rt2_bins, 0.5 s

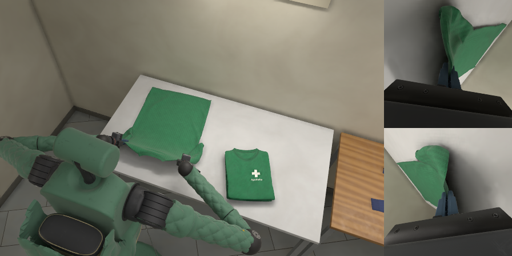R 608 -168 913, 64 31 -71, -74 0 -67, 2. L 609 221 911, 64 -31 -70, 74 0 67, 3. Base. Camera -357 -524 2609, 57 18 -80, 34 -94 2

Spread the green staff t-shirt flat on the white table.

0 101 128 111 128 129 127 255 100 128 111 128 128 128 252 128 128 128
